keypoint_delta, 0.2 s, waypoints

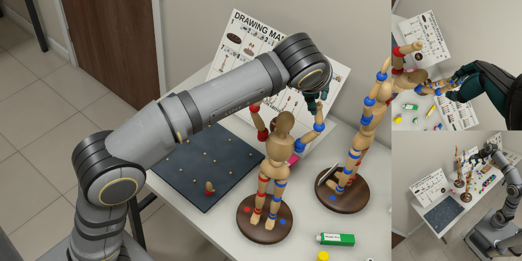R 224 605 595, 24 97 -5, 43 -6 90, 27, tips 12 18 104, 20 59 105, 5 57 105. Base. Camera 1885, -1 76 65, 100 1 0

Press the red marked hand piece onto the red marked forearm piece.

R495486499498501506495502498t500501500i500500500m500501501 B500500500
